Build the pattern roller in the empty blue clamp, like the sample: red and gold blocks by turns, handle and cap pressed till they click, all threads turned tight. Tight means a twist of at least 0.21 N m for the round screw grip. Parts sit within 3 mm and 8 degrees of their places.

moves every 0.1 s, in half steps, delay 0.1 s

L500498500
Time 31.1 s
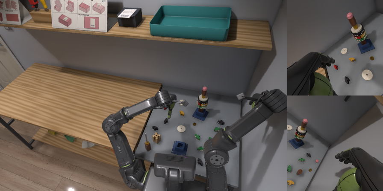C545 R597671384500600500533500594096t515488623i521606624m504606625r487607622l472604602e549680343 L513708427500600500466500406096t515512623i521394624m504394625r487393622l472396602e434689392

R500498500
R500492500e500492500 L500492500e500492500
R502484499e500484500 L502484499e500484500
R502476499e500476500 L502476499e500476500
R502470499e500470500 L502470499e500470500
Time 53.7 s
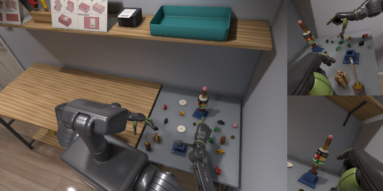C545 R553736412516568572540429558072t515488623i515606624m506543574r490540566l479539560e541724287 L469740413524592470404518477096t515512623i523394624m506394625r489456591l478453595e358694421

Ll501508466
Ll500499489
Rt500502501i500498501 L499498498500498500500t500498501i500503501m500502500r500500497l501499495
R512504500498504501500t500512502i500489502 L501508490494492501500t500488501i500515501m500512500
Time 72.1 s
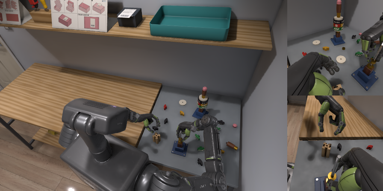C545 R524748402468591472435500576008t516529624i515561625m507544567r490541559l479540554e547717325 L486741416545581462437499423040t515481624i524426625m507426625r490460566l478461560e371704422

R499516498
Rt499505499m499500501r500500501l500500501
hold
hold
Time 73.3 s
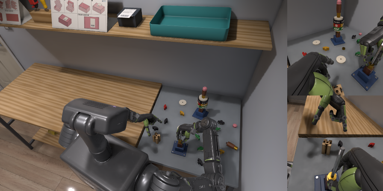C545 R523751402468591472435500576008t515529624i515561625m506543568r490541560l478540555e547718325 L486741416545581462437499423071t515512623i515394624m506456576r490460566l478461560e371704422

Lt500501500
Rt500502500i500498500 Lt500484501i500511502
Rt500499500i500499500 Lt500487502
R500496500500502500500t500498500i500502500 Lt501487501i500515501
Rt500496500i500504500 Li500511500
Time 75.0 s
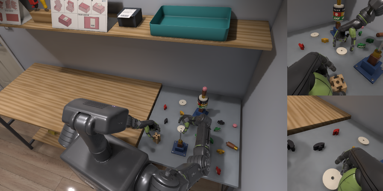C545 R530770437459591492482500598049t515503625i515590626m506544574r490540566l479539559e535716347 L486758416545581462436499423035t515487624i515419625m506456574r490460566l479461560e372710418

hold
hold
hold
hold
hold
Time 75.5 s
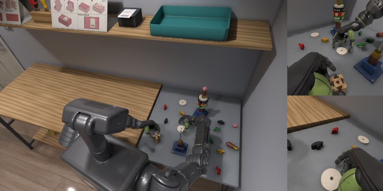C545 R531771438460591493482499598049t515503625i515590626m506544574r490540566l479539560e535716347 L486758416545581462437499423035t515488624i515419625m506456574r490460566l479461560e372710418

L502498499
hold
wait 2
R500504496
R500512493r500500499l500500499
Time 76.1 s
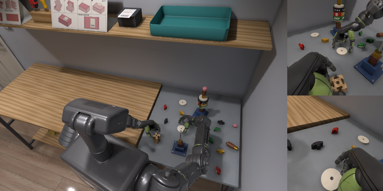C545 R531771437460591493482499598049t515503625i515590626m506544574r490540566l479539560e535716347 L486758416545581462437499423035t515488624i515419625m506456574r490460566l479461560e372710418

R500512493r499500500l501500500
R501508497r500500499l500500499
Rm500500499
L501498497
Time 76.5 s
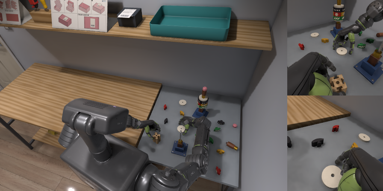C545 R531774437460591493482500598049t515503625i515590626m506544573r490540565l479539558e534716347 L486758416545581462437499423035t515488624i515419625m506456574r490460566l479461560e372710418

hold
hold
hold
Rm500500499
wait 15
Rt500503500i500497500r500501499
Rt500505500i500495500m500500498r500501498l500501498
Rt500505500m500500497r500500497
Rt500506500i500496500m500500497r500500497l501500498
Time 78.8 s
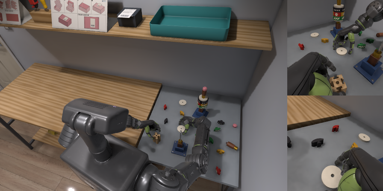C545 R531774437460591493482500598044t515506625i515586626m506544570r490541563l478540557e534716347 L486758416545581462437499423035t515488624i515419625m506456574r490460566l479461560e372711418

Rt500506500i500496500m500500497r500500497l500501498
Rt500506500i500496500l500501498
Rt500505500i500496500m500500498r500501498l500501498
Rt499506500i500495500
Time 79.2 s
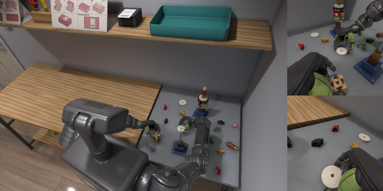C545 R531774437460591493482500598035t516512625i515581626m506544567r490541559l478541554e534716347 L486758416545581462437499423035t515488624i515419625m506456574r490460566l479461560e372711418

Rt499505499i500495499
Rt499506499i500495499
Rt500506499i500495499
Rt500507500i500495500
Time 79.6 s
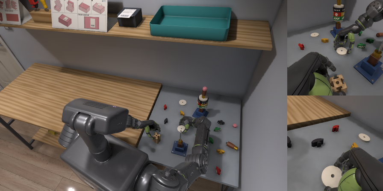C545 R531774437460591493482500598033t515514624i515579625m506544566r490541559l478541554e534716347 L486758416545581462437499423035t515488624i515419625m506456574r490460566l479461560e372711418

hold
Ri501494500
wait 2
R498492497
R499474494
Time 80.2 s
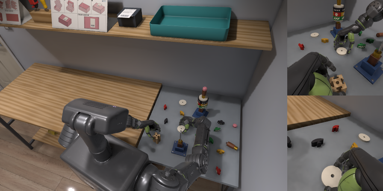C545 R531773437460591493482500598033t515514625i515579625m506544566r490541559l478541554e534716347 L486758416545581462437499423035t515488624i515419625m506456574r490460566l479461560e372711418

R502448492
R504416486502496499500
R503392477500492500500
R504380468500484500500
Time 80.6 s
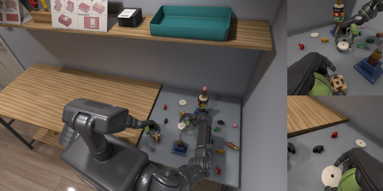C545 R531757434460591492479499598033t515514625i515579625m506544566r490541559l478541554e540716342 L486758416545581462437499423035t515488624i515419625m506456574r490460566l479461560e372711418

R503378461500474500500
R498380453500464500500 L499498498
R493384444498460501500
R486392432498456501500
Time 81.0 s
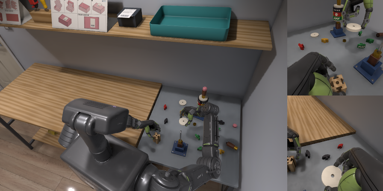C545 R531732424464592484457499590033t515514625i515579625m506544566r490541559l478541554e547709340 L486758416545581462437499423035t515488624i515419625m506456574r490460566l479461560e372711418

R479404420499458503500t502506499i500494499
R470426411499466503500e525488472
R466452413498476501500
R471484434
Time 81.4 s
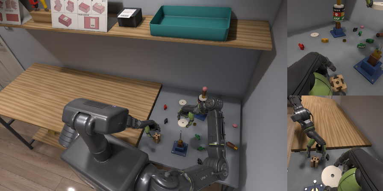C545 R526716406469592475436500577033t516514624i515579625m506544566r490541559l478541554e553706335 L486757416545581462437499423035t515488624i515419625m506456574r490460566l479461560e372710418

R480504461
R490506483
hold
R499498498
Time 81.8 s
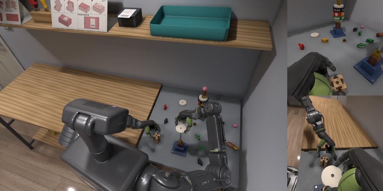C545 R523717401469592474435500576033t516514624i515579625m506544566r490541559l478541554e553708331 L486758416545581462437499423035t515488624i515419625m506456574r490460566l479461560e372710418

hold
R499502498
R500514496
R500522496t499506500
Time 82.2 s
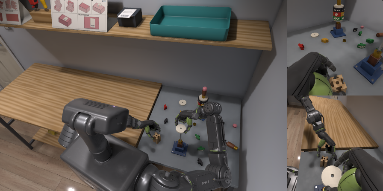C545 R523719401469591474435500576033t516514624i515579625m506544566r490541559l478541554e553709330 L486758416545581462437499423035t515488624i515419625m506456574r490460566l479461560e372710418

R501516497
R499508498
R499506498
R499512498
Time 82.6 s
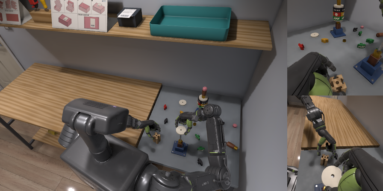C545 R523722401469591474435500576033t515514624i515579625m506544566r490541559l478541554e552710329 L486758416545581462437499423035t515488624i515419625m506456574r490460566l479461560e372710418

R499528498
R499544498
R499558498
R499566498
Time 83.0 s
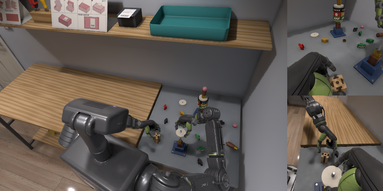C545 R524731401469591474435500576033t515514624i515579625m506544566r490541559l478541554e551713327 L486758416545581462437499423035t515488624i515419625m506456574r490460566l479461560e372710418

R499568498
R499566498
R499558498
R499544498t501507499i500495500
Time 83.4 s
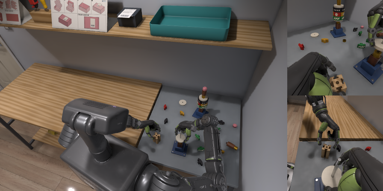C545 R524747401469591474435500576033t515514624i515579625m506544566r490541559l478541554e548717324 L486758416545581462437499423035t515488624i515419625m506456574r490460566l479461560e372710418

R499520498
hold
R499498498
hold
L499504498t500498500i500501500
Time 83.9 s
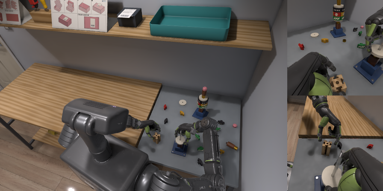C545 R524749401469591474435500576032t516515624i515580625m506544566r490541559l478541554e547718324 L486758416545581462437499423035t515488624i515419625m506456574r490460566l479461560e372710418

L501518497i500502500m500500499r500500499l500500499
L500530496i500501500m500500499r501500500l501500500
L500528496t500499500i500501500r500500499l500500499
L499520498i500501500r500500501l500500501
